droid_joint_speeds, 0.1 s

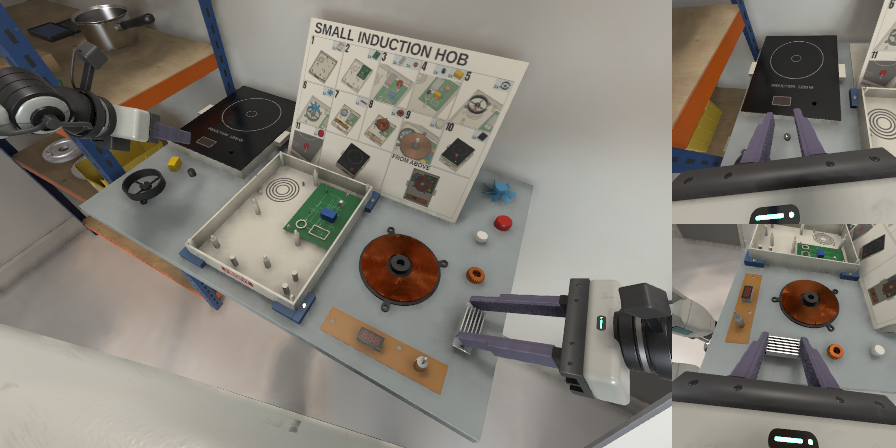R joints -3 54 -10 130 -98 66 -39, 353 -142 44, 19 70 -69, 96 -27 0, 53. L joints 71 85 -81 103 -115 38 30, 567 480 110, 72 1 -69, 1 -100 0, 34. Torso joints 349. Base. Head 15 52. Camera 142 19 491, 59 16 -79, 26 -97 0

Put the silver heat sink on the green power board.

[1.07, -0.39, -0.60, -0.03, -0.25, 0.44, 0.69, 0.66, 0.00, 0.00, 0.00, 0.00, 0.00, 0.00, 0.00, 0.73, 0.000, 0.000, 0.000, 0.00, 0.00, 0.00]
